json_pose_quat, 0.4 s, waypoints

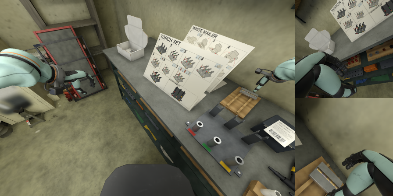R 550 -629 90, 0 -1 -100, 68 -73 1, 66, tips 13 0 105, 17 79 106, 4 78 105. L 455 260 177, 8 -3 -100, -90 42 -8, 32, tips 13 -17 105, 18 -61 106, 3 -61 105. Base. Head 0 43. Camera 148 -1 489, 63 0 -78, 0 -100 0
{"right": {"position": [0.550, -0.629, 0.090], "rotation": [0.003, 0.931, 0.365, 0.000], "gripper": 0.066, "thumb": [0.013, 0.000, 0.105], "index": [0.017, 0.079, 0.106], "middle": [0.004, 0.078, 0.105]}, "left": {"position": [0.455, 0.260, 0.177], "rotation": [0.023, -0.536, 0.843, -0.035], "gripper": 0.032, "thumb": [0.013, -0.017, 0.105], "index": [0.018, -0.061, 0.106], "middle": [0.003, -0.061, 0.105]}, "base": [0.000, 0.000, 0.000], "head": [0.000, 0.750]}

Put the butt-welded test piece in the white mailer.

{"right": {"position": [0.559, -0.637, 0.030], "rotation": [0.002, 0.932, 0.362, -0.001]}, "left": {"position": [0.454, 0.260, 0.177], "gripper": 0.031, "thumb": [0.013, -0.017, 0.104], "index": [0.018, -0.061, 0.105]}}
